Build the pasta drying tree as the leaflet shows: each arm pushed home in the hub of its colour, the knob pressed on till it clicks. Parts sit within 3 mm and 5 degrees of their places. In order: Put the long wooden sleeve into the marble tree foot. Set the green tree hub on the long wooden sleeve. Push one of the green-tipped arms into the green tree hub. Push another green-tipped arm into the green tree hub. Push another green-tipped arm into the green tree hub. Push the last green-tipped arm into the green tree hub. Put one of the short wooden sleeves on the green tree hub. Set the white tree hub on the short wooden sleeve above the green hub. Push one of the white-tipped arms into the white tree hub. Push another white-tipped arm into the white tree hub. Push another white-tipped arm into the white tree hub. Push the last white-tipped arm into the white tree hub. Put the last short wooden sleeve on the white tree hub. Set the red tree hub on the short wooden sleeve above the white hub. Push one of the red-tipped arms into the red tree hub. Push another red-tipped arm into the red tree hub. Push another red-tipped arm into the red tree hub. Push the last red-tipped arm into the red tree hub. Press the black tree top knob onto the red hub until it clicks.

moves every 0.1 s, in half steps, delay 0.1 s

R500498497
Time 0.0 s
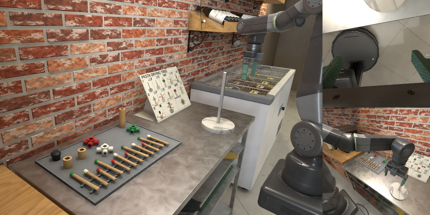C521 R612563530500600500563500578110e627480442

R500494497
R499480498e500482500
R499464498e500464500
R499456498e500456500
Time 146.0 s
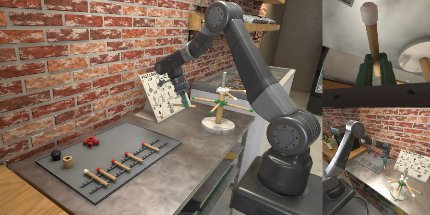C521 R541601526539592493504506600011e557496463

R584466585507478500500
R580468580506478498500
R574470575508480497500
R563474560505482496500
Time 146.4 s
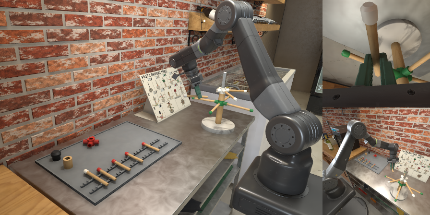C521 R559594544539592503489502599011e566495468

R552480544505484496500
R534488527502488496500
R522492514500492497500
R509496506
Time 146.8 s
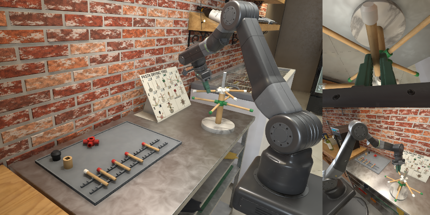C521 R571590555541591509476500597011e572495472

hold
R500498497
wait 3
R499498496
R498498494
hold
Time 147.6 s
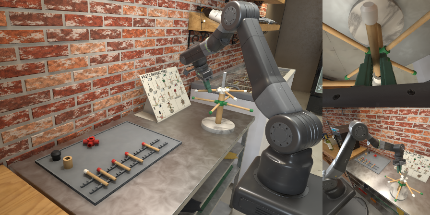C521 R572590556541591510476500597011e572495472

hold
hold
R504498499
R511498502
R517498503
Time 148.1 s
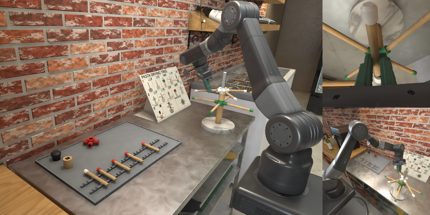C521 R573590556541591510476500597011e572495472

R518498501
R517498500
R514498499
R513498501
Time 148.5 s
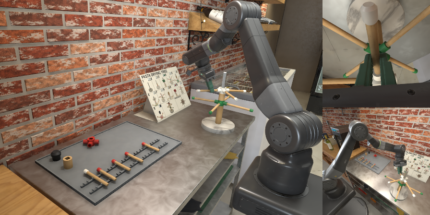C521 R576590557541591510476500597011e574495472

R510498500
R506498498
hold
hold
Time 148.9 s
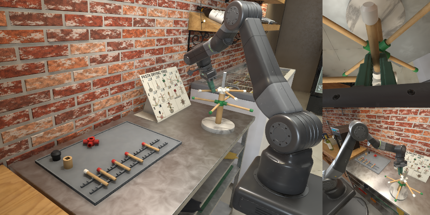C521 R577590557541591510476500597011e575495473

R500496497500500500515
hold
hold
hold
hold
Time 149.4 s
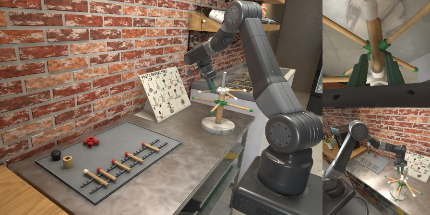C521 R577590557541591510476500597026e575495473

hold
R494482495
R484466492
R479460488504502502500
R473464483507504503500
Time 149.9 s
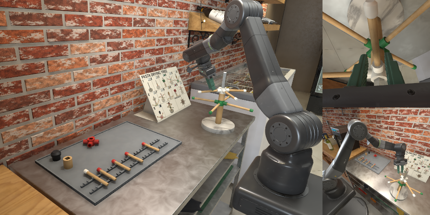C521 R575585557541591510476500597026e574494471

R457470465509510506500
R438480446510518507500
R422494426506520508500
R414508412500520507500
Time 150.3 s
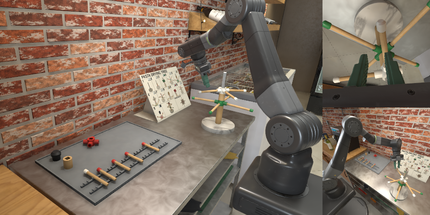C521 R564580548538592513485493599026e573489464

R412520406499518506500
R415528403496516505500
R417530402495514504500
R417532402494514502500
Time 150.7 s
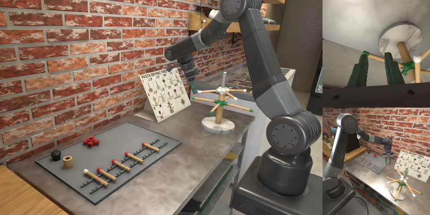C521 R546585529536593507498493600026e566487455

R415534403494514502500
R416536405494514502500
R419538406496512501500
R419538406497512502500
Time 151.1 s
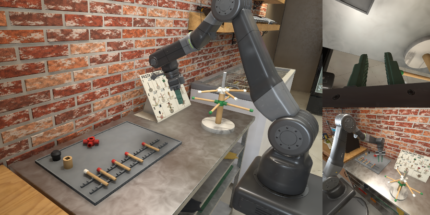C521 R526594506536593500509497600026e555489447

R419536406498512501500
R419536406498512501500
R419536406500512503500
R419536406501512504500
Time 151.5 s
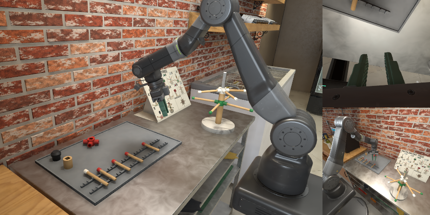C521 R510601488535594497517497599026e547491442

R419538406501512504500
R419538408501514504500
R419538408499514506500
R419538408500514507500
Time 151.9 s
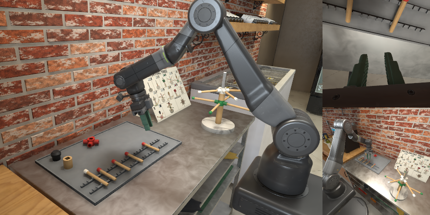C521 R492609468533594494526496596026e537496433

R419538408501516509500
R419538406501518509500
R420538407501518509500
R420540410501518509500
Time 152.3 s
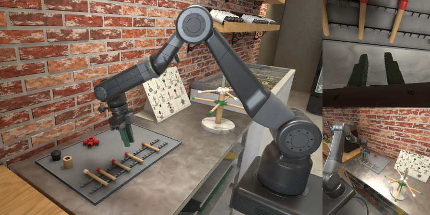C521 R475617448527596492538497592026e527503424

R422540413500520510500
R428540421500522510500
R441538436500520510500
R458532452500518507500
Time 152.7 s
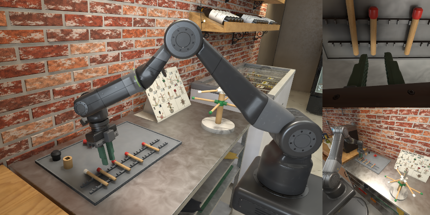C521 R458626430520597490551498586026e518512415

R472522468501514504500
R485514483500508503500
R495506494498504501500
hold
